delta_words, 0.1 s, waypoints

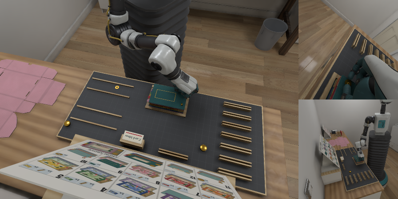R 132 667 451, -1 100 1, 96 1 -27, 5, tips 18 33 106, 18 61 107, 6 45 64, -10 42 57, -21 41 52. Base. Camera 725, -2 85 53, 100 3 0

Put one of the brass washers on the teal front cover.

R down 2 tipaway 1 close 4t500502499i501497499m500500500r500499501l500500500 B500500500
